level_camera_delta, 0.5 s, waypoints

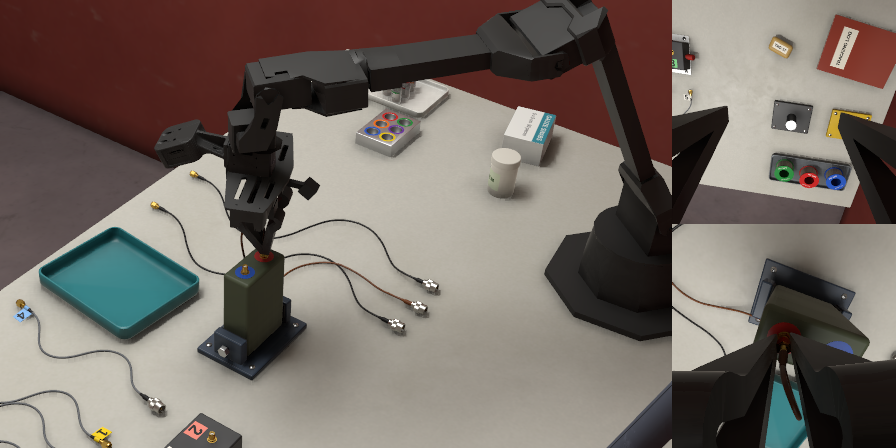R -35 779 988, 2 100 2, -17 2 -99, 7. L -301 615 437, 6 100 4, -48 7 -88, 66. Camera 1734, 4 60 80, 100 -6 0

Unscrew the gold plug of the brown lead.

R501500498497371498493 L500500500
